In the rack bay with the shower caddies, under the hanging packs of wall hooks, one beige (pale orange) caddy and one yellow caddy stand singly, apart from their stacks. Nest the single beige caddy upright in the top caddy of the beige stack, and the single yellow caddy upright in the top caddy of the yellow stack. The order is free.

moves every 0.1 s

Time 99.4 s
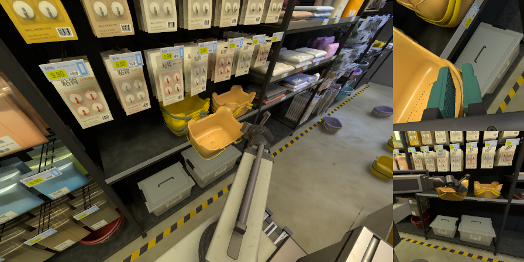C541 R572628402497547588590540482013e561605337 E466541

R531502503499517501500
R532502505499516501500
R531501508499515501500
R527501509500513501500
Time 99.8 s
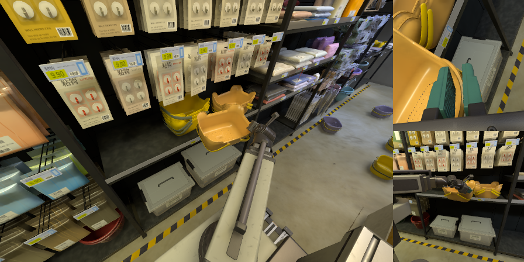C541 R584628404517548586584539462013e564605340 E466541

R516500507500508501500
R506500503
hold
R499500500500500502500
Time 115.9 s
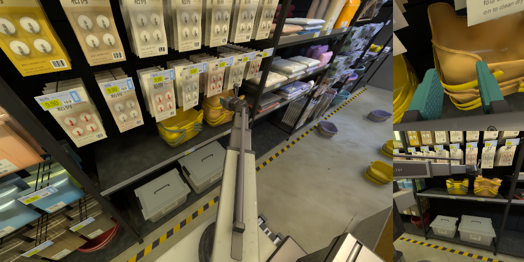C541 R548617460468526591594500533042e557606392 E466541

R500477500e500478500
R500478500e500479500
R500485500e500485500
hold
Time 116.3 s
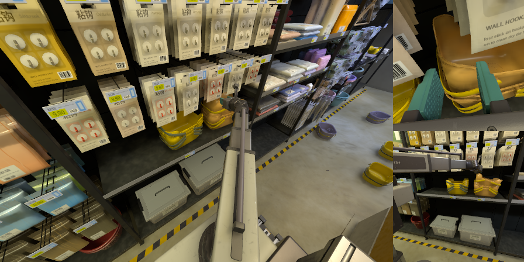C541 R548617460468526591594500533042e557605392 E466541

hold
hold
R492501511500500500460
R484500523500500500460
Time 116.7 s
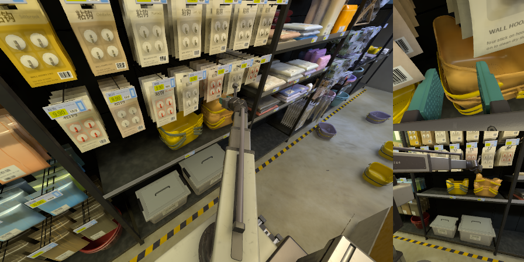C541 R546617463468526591594500533042e556605393 E466541

R479500531500500500460
R480500531
R483500525500500500462
R487500519
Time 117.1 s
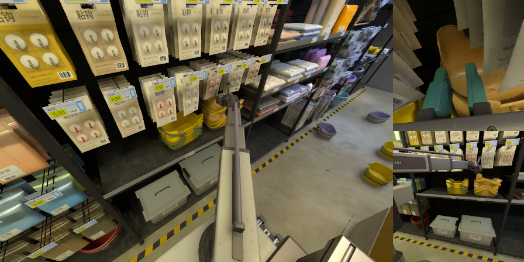C541 R540617473468526591594500533020e550605404 E466541

R492500510
hold
hold
hold
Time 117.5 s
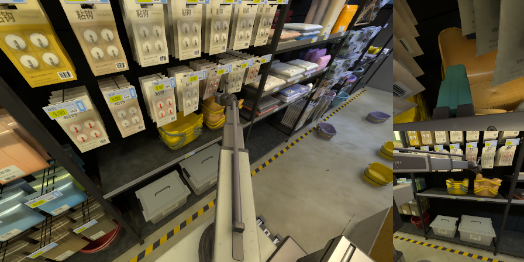C541 R537617476468526591594500533000e549605407 E466541

hold
R500502501
R500509500e500509501
R500518500e500517500
R500525500e500523500
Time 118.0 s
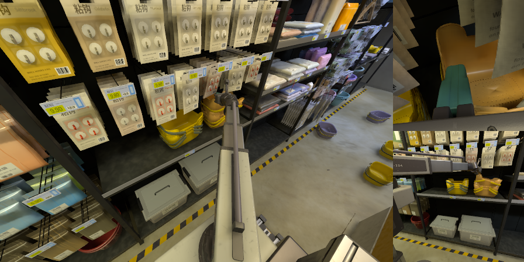C541 R537617476468526591594500533000e549604407 E466541

R500529500e500525501
R501530501e500525501
R501526501e501525501
R501518501e501521500
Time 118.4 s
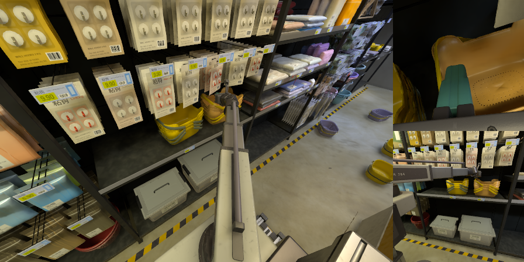C541 R538618476468526591594500533000e549604407 E466541

Re500510500
hold
hold
R500500500
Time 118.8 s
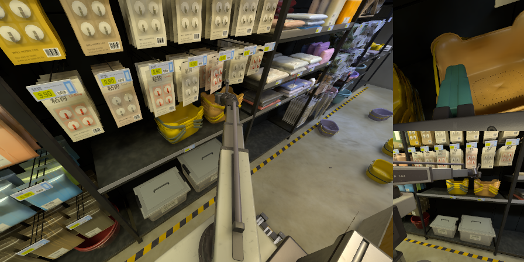C541 R538617476468526591594500533000e549605407 E466541

hold
hold
hold
hold
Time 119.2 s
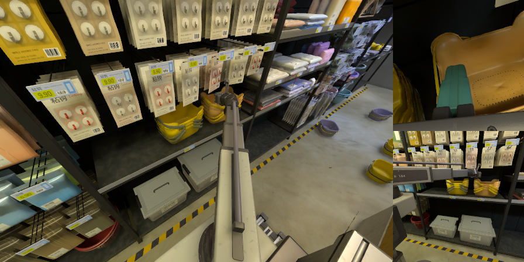C541 R538617476468526591594500533000e549605407 E466541

hold
hold
hold
hold
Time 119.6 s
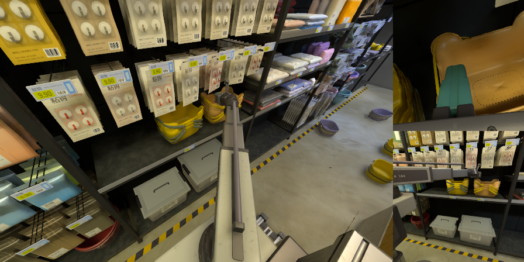C541 R538617476468526591594500533000e549605407 E466541

hold
hold
hold
hold
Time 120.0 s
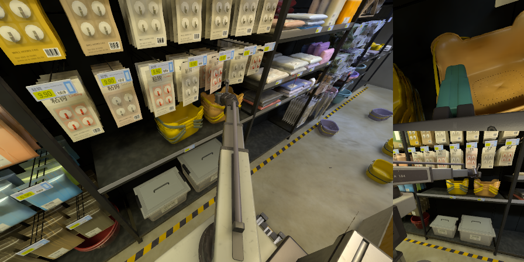C541 R538617476468526591594500533000e549605407 E466541

hold
hold
hold
hold
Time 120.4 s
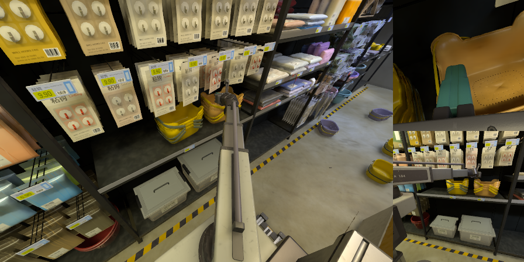C541 R538617476468526591594500533000e549605407 E466541

hold
hold
hold
hold
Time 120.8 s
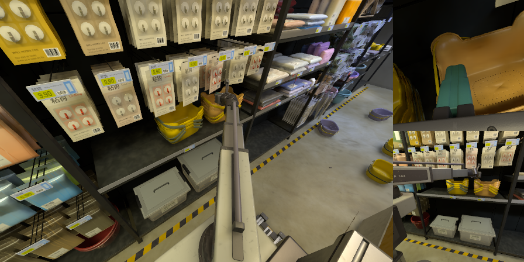C541 R538617476468526591594500533000e549605407 E466541

hold
hold
hold
hold
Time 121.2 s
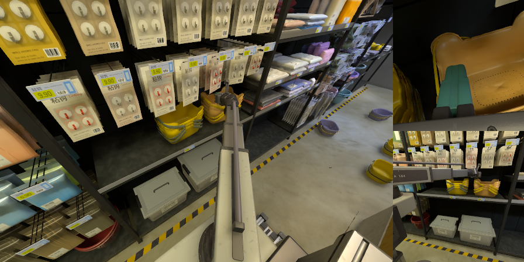C541 R538617476468526591594500533000e549605407 E466541

hold
R504500493500500500510
R510500486500500500518
R516500477
R519500471500500500540
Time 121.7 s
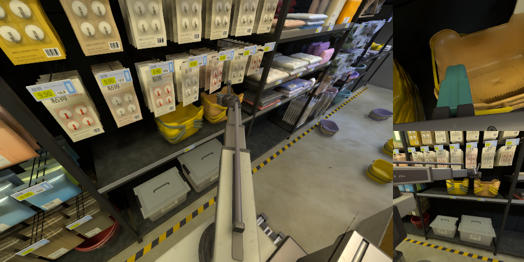C541 R541617471468526591594500533001e552605402 E466541

R522500463500500500540
R525500458500500500540
R525500454500500500540
R523500454500500500540
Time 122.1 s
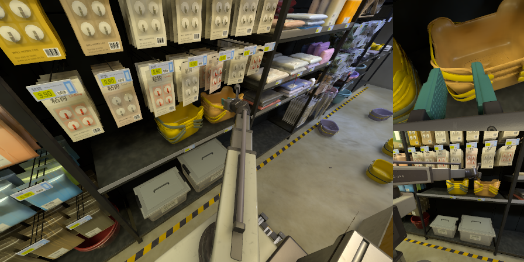C541 R549617457468526591594500533033e559605386 E466541

R521501455500500500540
R521501456500500500540
R517500464500500500539
R512500475
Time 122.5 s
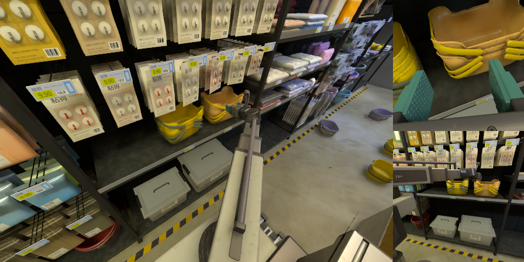C541 R558617438468526591594500533073e564605370 E466541

R506501488
R502501496
hold
hold
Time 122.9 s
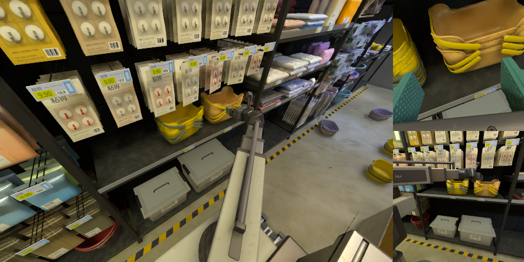C541 R560618435468526591594500533094e566605367 E466541

hold
hold
R500500500
hold
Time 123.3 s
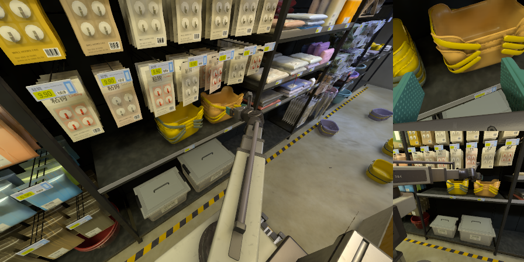C541 R560618435468526591594500533094e566605367 E466541

hold
hold
hold
hold
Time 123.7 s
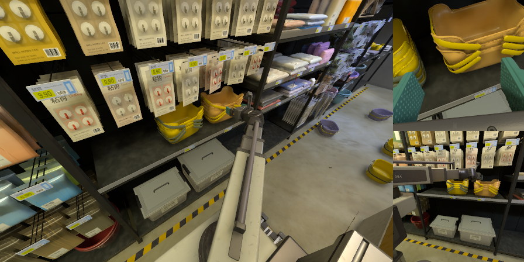C541 R560617435468526591594500533094e566605367 E466541

done
